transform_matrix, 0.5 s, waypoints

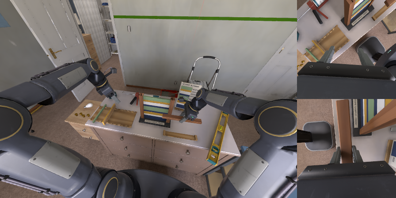R 480 -116 197, 0 32 -95, 100 2 0, 31. L 445 302 338, 24 -24 -94, -71 -71 0, 70. Base. Camera 54 18 739, 72 15 -68, 20 -98 0
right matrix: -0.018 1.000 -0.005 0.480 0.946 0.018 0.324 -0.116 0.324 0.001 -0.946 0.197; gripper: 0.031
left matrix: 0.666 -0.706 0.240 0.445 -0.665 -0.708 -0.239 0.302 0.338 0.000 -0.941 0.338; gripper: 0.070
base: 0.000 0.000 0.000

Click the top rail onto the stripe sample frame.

right matrix: -0.009 1.000 -0.003 0.507 0.946 0.010 0.323 -0.065 0.323 0.000 -0.946 0.316; gripper: 0.018
left matrix: 0.666 -0.706 0.240 0.445 -0.665 -0.708 -0.239 0.302 0.339 0.000 -0.941 0.338
